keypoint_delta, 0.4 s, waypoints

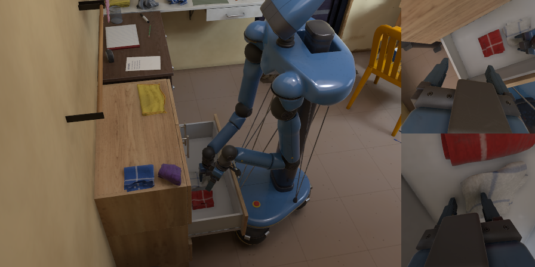R 49 1797 1414, -4 100 -1, -98 -4 -18, 58. L 71 1512 1163, -34 94 -7, 39 20 90, 90. Base. Camera 2124, 1 71 71, 100 -1 0

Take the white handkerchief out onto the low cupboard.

R500506500 L500500500 B500500500
